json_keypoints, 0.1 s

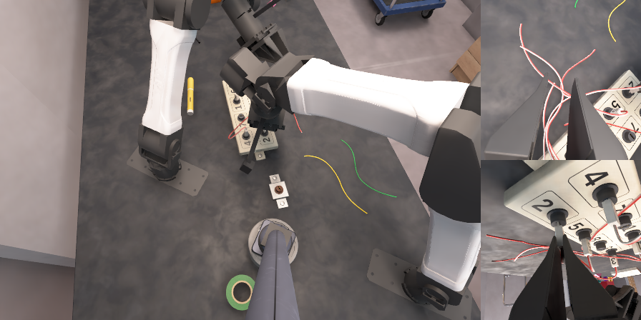R 243 122 52, 54 12 -83, -23 97 0, 6. L 406 141 117, -24 -77 -59, -97 19 14, 24. Camera -105 25 593, 40 19 -90, 43 -90 0
{"right": {"points": [177.9, 107.1, 151.6, 246.1, 109.4, 52.1, 240.3, 134.6, 52.0]}, "left": {"points": [435.1, 233.2, 187.4, 384.9, 144.8, 119.9, 427.3, 136.3, 113.6]}}

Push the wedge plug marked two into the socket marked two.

{"right": {"points": [177.2, 106.0, 147.7, 245.2, 112.0, 48.5, 240.7, 131.5, 48.6]}, "left": {"points": [435.0, 233.0, 187.4, 384.8, 144.6, 119.9, 427.2, 136.2, 113.6]}}
